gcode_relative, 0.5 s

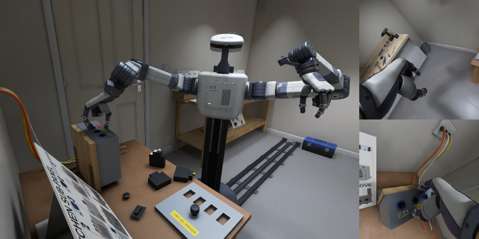R 669 -431 241, 0 0 -100, 24 -97 0, 45, tips 15 18 123, 24 78 125, 7 79 125, -10 40 66, -21 39 59. L 502 329 338, 0 0 -100, -87 -50 0, 26, tips 15 -19 125, 15 -75 125, 6 -43 74, -10 -40 66, -22 -39 59. Base. Camera 1222 20 497, -92 -22 -32, -25 97 4

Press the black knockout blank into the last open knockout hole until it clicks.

T1 G91 G1 X-20.6 Y99.0 Z24.4 A0.2 B-0.1 C17.9 S42.8
T1 M100 (thumb) 0.1 3.7 1.0
T1 M100 (index) 0.7 -7.2 0.9
T1 M100 (middle) -0.2 -9.8 1.0
T2 G91 G1 X0.0 Y0.0 Z0.0 A0.0 B0.0 C0.0 S25.8
